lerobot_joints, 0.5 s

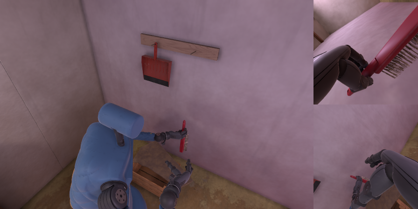R joints 60 54 -17 144 -99 56 -71, 477 -91 933, -14 98 -17, 96 9 -27, 96, tips 17 -13 122, 29 106 123, 6 107 125, -18 107 121. L joints 8 29 -5 113 -60 -23 9, 625 397 629, 72 69 -10, -69 69 -22, 16, tips 17 -28 123, 25 -60 124, 6 -60 124, -14 -62 120. Torso joints 91. Camera 332 -645 1780, 6 77 -63, 100 -8 -1
{"right_j1.pos": 60.2, "right_j2.pos": 54.4, "right_j3.pos": -17.0, "right_j4.pos": 143.9, "right_j5.pos": -99.4, "right_j6.pos": 55.8, "right_j7.pos": -71.5, "right_grip.pos": 100, "right_thumb_x.pos": 16.8, "right_thumb_y.pos": -12.7, "right_thumb_z.pos": 121.9, "right_index_x.pos": 29.1, "right_index_y.pos": 106.0, "right_index_z.pos": 123.5, "right_middle_x.pos": 5.6, "right_middle_y.pos": 107.0, "right_middle_z.pos": 124.6, "right_ring_x.pos": -18.0, "right_ring_y.pos": 106.8, "right_ring_z.pos": 121.1, "left_j1.pos": 7.8, "left_j2.pos": 29.2, "left_j3.pos": -5.0, "left_j4.pos": 113.1, "left_j5.pos": -59.6, "left_j6.pos": -22.9, "left_j7.pos": 8.9, "left_grip.pos": 16, "left_thumb_x.pos": 17.4, "left_thumb_y.pos": -28.1, "left_thumb_z.pos": 123.1, "left_index_x.pos": 24.7, "left_index_y.pos": -60.0, "left_index_z.pos": 124.5, "left_middle_x.pos": 5.6, "left_middle_y.pos": -60.5, "left_middle_z.pos": 124.0, "left_ring_x.pos": -13.9, "left_ring_y.pos": -61.9, "left_ring_z.pos": 120.1, "t1.pos": 90.6}

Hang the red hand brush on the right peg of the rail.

{"right_j1.pos": 60.2, "right_j2.pos": 54.4, "right_j3.pos": -17.0, "right_j4.pos": 143.9, "right_j5.pos": -99.4, "right_j6.pos": 55.8, "right_j7.pos": -71.5, "right_grip.pos": 100, "right_thumb_x.pos": 16.8, "right_thumb_y.pos": -12.7, "right_thumb_z.pos": 121.9, "right_index_x.pos": 29.1, "right_index_y.pos": 105.9, "right_index_z.pos": 123.5, "right_middle_x.pos": 5.6, "right_middle_y.pos": 107.0, "right_middle_z.pos": 124.6, "right_ring_x.pos": -18.0, "right_ring_y.pos": 106.8, "right_ring_z.pos": 121.1, "left_j1.pos": 18.8, "left_j2.pos": 44.9, "left_j3.pos": -9.1, "left_j4.pos": 122.6, "left_j5.pos": -36.4, "left_j6.pos": -38.5, "left_j7.pos": -6.5, "left_grip.pos": 1, "left_thumb_x.pos": 21.4, "left_thumb_y.pos": -65.1, "left_thumb_z.pos": 106.1, "left_index_x.pos": 22.7, "left_index_y.pos": -38.9, "left_index_z.pos": 114.7, "left_middle_x.pos": 5.6, "left_middle_y.pos": -48.0, "left_middle_z.pos": 118.5, "left_ring_x.pos": -13.9, "left_ring_y.pos": -60.9, "left_ring_z.pos": 120.1, "t1.pos": 90.7}
